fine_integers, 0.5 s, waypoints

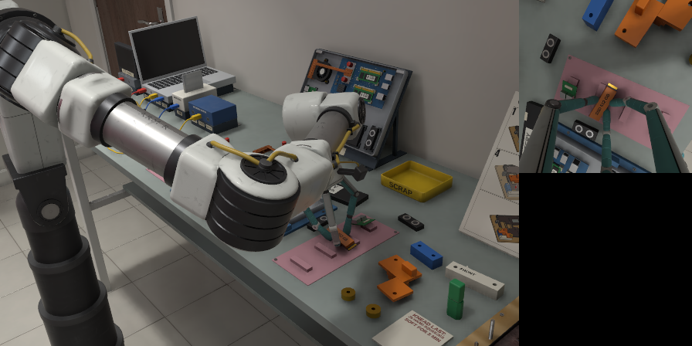R 500 -282 16, 21 -1 -98, -98 2 -21, 20, tips 0 -21 199, 10 9 198, -11 9 198. Base. Camera -90 -1066 680, 42 78 -46, 86 -51 -8
50040,-28230,1631,-20901,21338,-2288,2030,0,-2128,19939,1013,944,19827,-1117,927,19821,0,0,0

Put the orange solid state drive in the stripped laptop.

49816,-27901,3479,-20950,21399,-2206,486,0,-970,19651,518,245,19629,-644,341,19639,2,-16,-1
